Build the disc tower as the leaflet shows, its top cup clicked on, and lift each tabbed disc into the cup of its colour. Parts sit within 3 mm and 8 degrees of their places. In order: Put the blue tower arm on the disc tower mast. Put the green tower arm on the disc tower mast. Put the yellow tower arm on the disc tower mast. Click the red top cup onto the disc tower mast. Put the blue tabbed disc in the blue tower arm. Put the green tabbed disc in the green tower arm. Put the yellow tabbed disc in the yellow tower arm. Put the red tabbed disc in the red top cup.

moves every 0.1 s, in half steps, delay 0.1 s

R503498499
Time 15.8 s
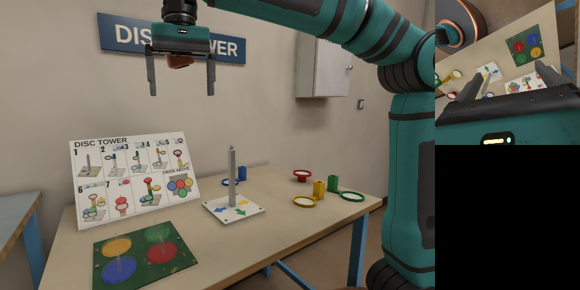C510 R482493364500600500405500468110

E505510
E516536
E531570
E544599
E550611
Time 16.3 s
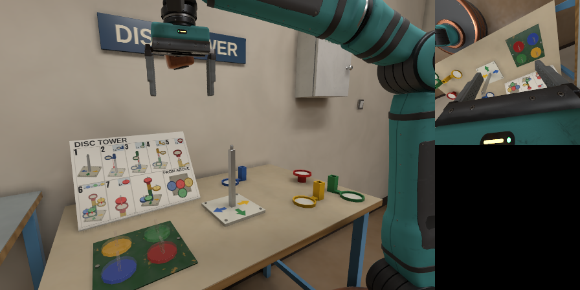C510 R482493364500600500405500468110

E545601
E532571
hold
hold
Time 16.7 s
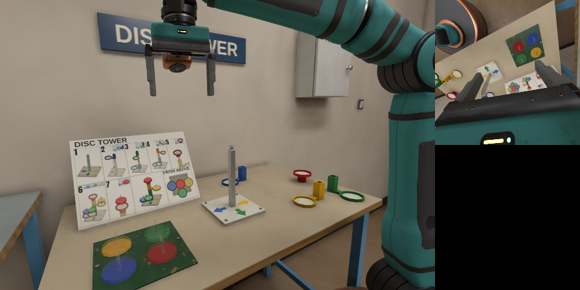C510 R482493364500600500405500468110

hold
hold
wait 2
R505498516
R508502539502502501500
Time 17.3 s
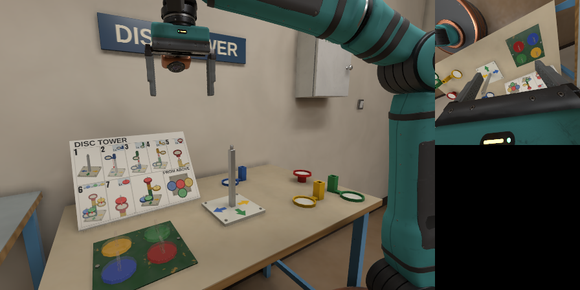C510 R482493364500600500405500468110

R513510568504502501500
R518520592506504502500
R522536617509506503500
R528550640511508504500
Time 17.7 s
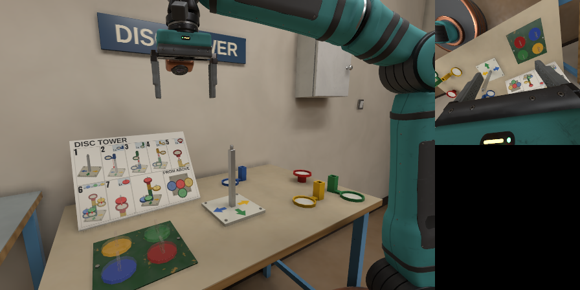C510 R483494372500600501405500469110

R531566653513508504500
R535578659513510504500
R536586661515510504500
R539590658515510504500
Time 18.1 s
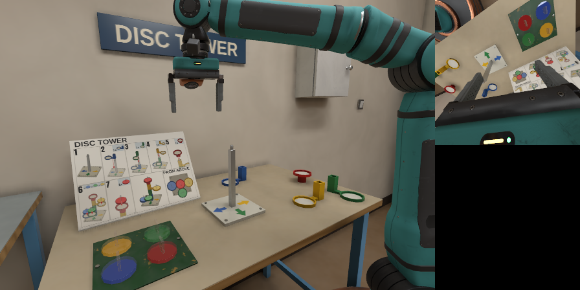C510 R487503394498600506404500473110

R537594657517510505500
R540596654517510504500
R540600651518510504500
R540602650518510504500
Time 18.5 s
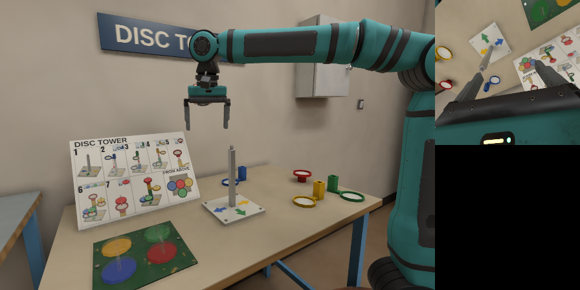C510 R493518419497599514402500478110

R540604649516510501500
R540606648516510501500
R540608648516510501500
R541610645518510503500
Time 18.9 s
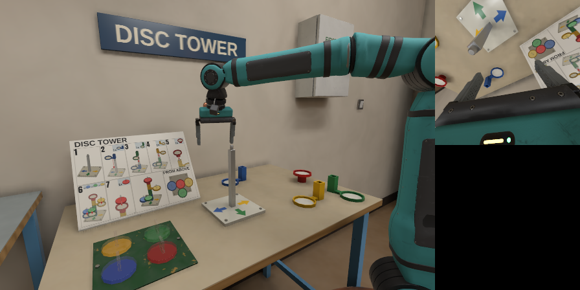C510 R498534442496598521401500484110

R543614642518510503500
R546616638516510502500
R546622633516510502500
R546624626514508502500
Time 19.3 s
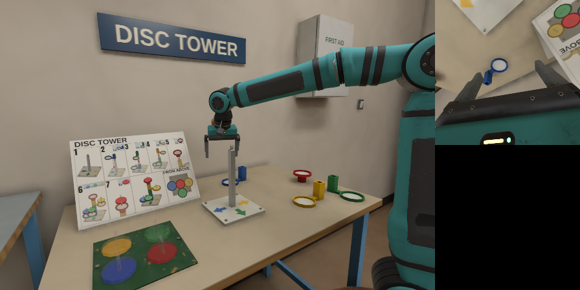C510 R504552464497596529401500489110

R546620609512506501500
R543610588510506501500
R535588563508504501500
R525564540
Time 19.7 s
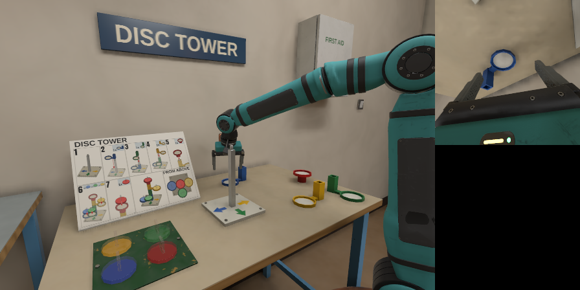C510 R511571482497594535400500493110

R515538521
hold
hold
hold
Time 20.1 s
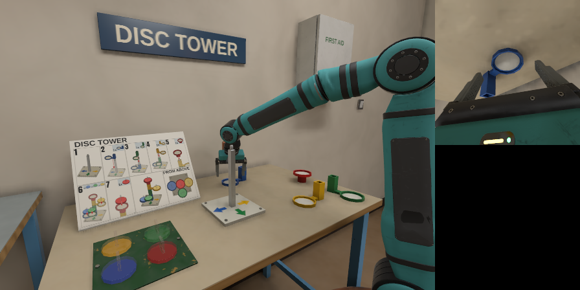C510 R514579487498593537400500494110

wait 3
R502496498
R504494498
hold
hold
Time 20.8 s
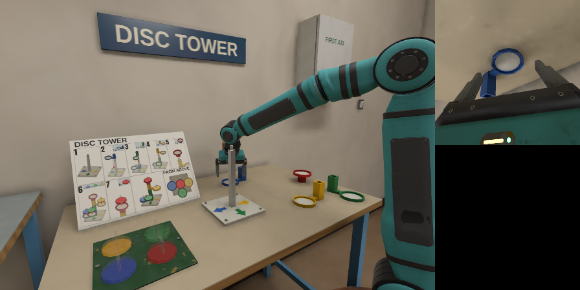C510 R514579487498593537400500494110

R502496498
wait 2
R502512504500500500496
R501526510
R501540514
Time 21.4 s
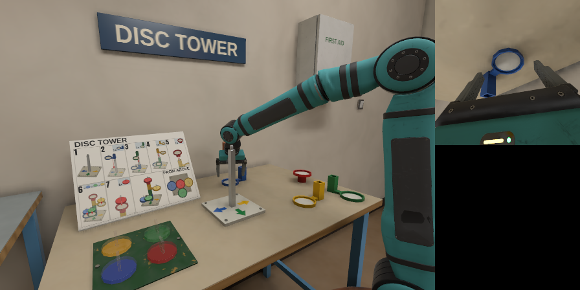C510 R514580487498593537400500494106

R501542516
R501538514
R501532512
R499524510
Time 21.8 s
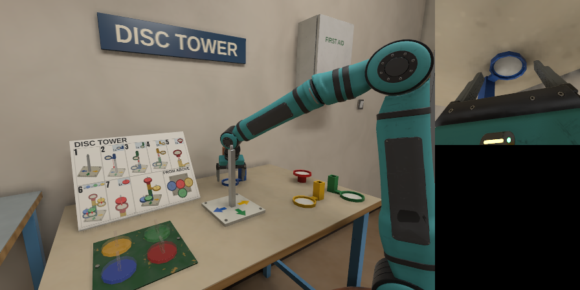C510 R514587490498593537400500494106

R502518508
R502510504
hold
hold
